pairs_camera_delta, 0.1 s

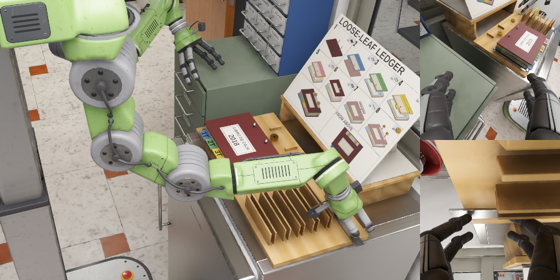R 363 202 1293, 42 56 72, -36 -62 69, 62, tips 18 -38 141, 18 40 141, -18 40 141, -18 -40 141. L -15 -222 1636, 52 85 12, -53 43 -73, 126, tips 18 74 147, 18 -74 147, -18 -74 147, -18 74 147. Base. Camera 1015, 5 -76 -65

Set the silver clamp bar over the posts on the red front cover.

R: position x=+6 y=+14 z=-12 rotation rx=+0.0 ry=-0.1 rz=+0.1 grip=+6 thumb thumb_x=+0 thumb_y=-6 thumb_z=+1 index index_x=+0 index_y=+0 index_z=+0 middle middle_x=+0 middle_y=+0 middle_z=+0 ring ring_x=+0 ring_y=+0 ring_z=+0 | L: position x=+1 y=+0 z=+0 rotation rx=+0.0 ry=-0.1 rz=+0.1 | base forward=+0 left=+0 turn_left=+0.0
